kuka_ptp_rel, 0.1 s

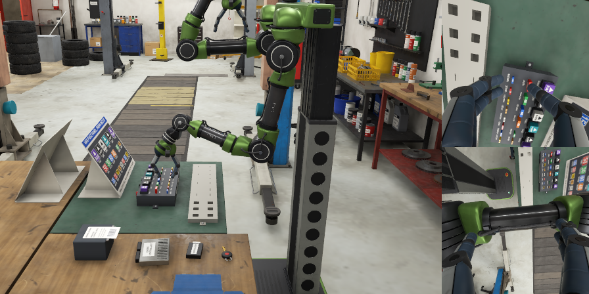R joints 0 78 130 0 111 0, 258 -223 1500, 0 0 -100, 100 0 0, 126, tips 0 -75 146, 12 74 147, -12 74 147. L joints -14 4 106 -16 -72 -160, 538 141 927, 0 5 -100, 99 11 1, 39, tips 0 29 145, 12 -27 146, -12 -28 146. Torso joints 701. Base. Camera 358 1816 1647, -3 -94 -33, -100 2 2

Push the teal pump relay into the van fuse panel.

L: PTP_REL {A1 1.87, A2 -1.47, A3 1.63, A4 1.19, A5 0.26, A6 -1.81}
L: GRIP(39.0)
